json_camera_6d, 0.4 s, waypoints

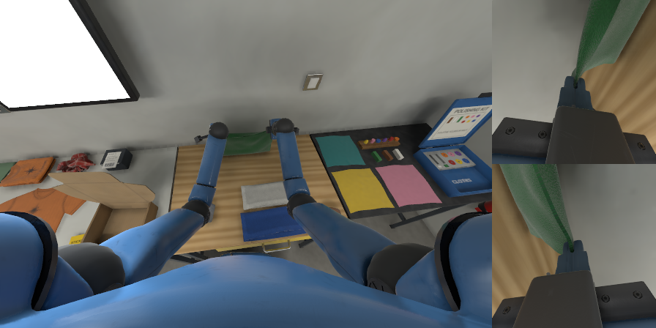R 136 -183 890, -9 -15 98, -10 -98 -16, 3. L -163 -151 862, -25 -11 96, 12 98 14, 4. Base. Head 0 56. Camera 1662, 0 -56 -83
{"right": {"position": [0.136, -0.183, 0.890], "rotation": [-0.991, 0.111, -0.070, -0.098, -0.982, -0.162], "gripper": 0.003}, "left": {"position": [-0.163, -0.151, 0.862], "rotation": [0.960, -0.152, 0.236, 0.121, 0.983, 0.140], "gripper": 0.004}, "base": [0.000, 0.000, 0.000], "head": [0.001, 0.977]}

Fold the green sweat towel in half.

{"right": {"position": [0.142, -0.135, 0.892], "rotation": [-0.991, 0.111, -0.070, -0.099, -0.982, -0.161], "gripper": 0.000}, "left": {"position": [-0.158, -0.102, 0.865], "rotation": [0.961, -0.156, 0.230, 0.126, 0.982, 0.138], "gripper": 0.001}, "base": [0.000, 0.000, 0.000], "head": [0.001, 0.977]}
